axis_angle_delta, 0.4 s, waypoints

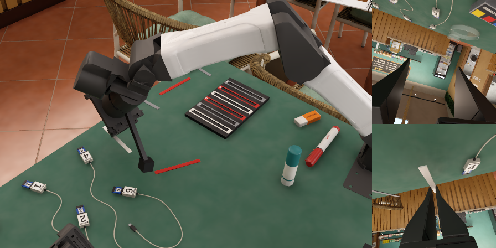R 543 -33 45, 62 -17 -76, 27 96 1, 7. L 354 303 129, 89 -16 -43, 11 98 -14, 75. Camera 53 431 701, 40 -60 -69, -83 -55 0

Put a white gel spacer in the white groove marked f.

right position: -1.5 -2.3 1.4; rotation: 0.05 -0.17 0.98 2.6; gripper: 0.6
